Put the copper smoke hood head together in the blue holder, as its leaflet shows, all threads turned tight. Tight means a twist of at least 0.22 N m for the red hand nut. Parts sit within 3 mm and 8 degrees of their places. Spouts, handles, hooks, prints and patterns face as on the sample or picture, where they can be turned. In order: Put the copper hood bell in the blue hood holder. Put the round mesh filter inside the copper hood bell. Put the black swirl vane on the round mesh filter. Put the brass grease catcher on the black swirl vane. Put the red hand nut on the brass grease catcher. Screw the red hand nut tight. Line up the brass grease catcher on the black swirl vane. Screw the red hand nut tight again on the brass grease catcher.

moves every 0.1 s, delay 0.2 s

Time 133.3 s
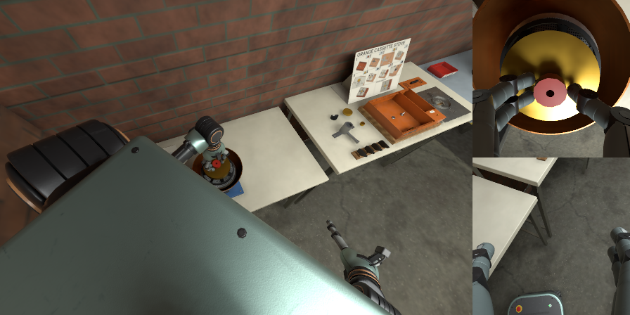C561 R589652258542570558577506437126t500425645i512574647m488574647e514611164 L477671334500600500583500555031t500525646i512476647m488476647e422623278

L500500499500520500500t500483492i500512495m500510496
L500499499500531500500t500479490i500516494m500514495
L500499498500543500500t500483493i500513496m500511496
L500499498501552500500t500485495m500510497
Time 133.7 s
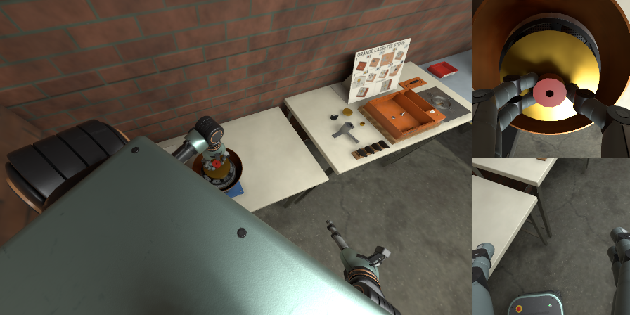C561 R589652258542570558577506437126t500425645i512574647m488574647e514611163 L477672334500600500591500540027t500522645i512478646m488479646e422623278

L500499498501556500500
L500499498500558499500
L499499498500557499500
L499500498500557500500
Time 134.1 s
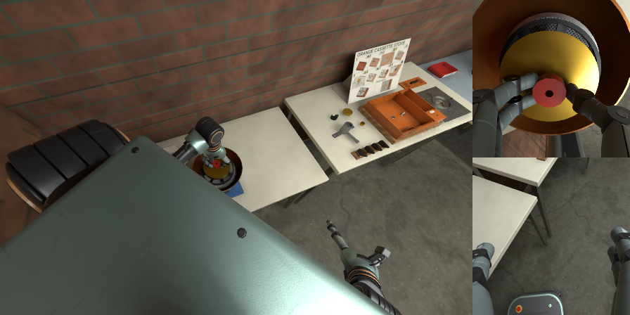C561 R589652258542570558577506437126t500425645i512574647m488574647e514611164 L477672333500600500595500470026t500522645i512478646m488479646e423624277

L500500498500557500500
L499500498500557500500m500511497
L499500498500557500500t500482493i500515495m500513496
L499500498500556500500t500480492i500517495m500515496
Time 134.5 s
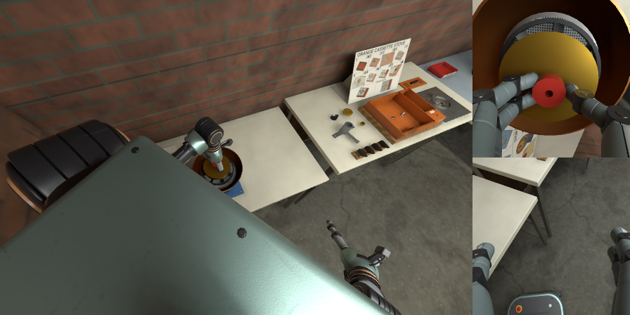C561 R589652258542570558577506437126t500425645i512574647m488574647e514611163 L477672333500600500541500409026t500522645i512478646m488479646e422623277

L499500499500557500500t500479491i500518494m500516495
L499500499500556500500
L499500499499556500500
L500500499499557500500
